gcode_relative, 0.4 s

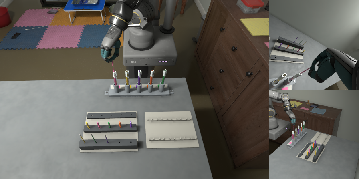R 388 -120 199, 11 -8 -99, 76 -63 14, 0, tips 15 31 90, 16 44 92, 5 36 59. Base. Camera 839 -30 602, -62 -1 -79, 0 100 -2

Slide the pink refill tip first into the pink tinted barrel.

G91 G1 X-0.3 Y-0.1 Z-42.9
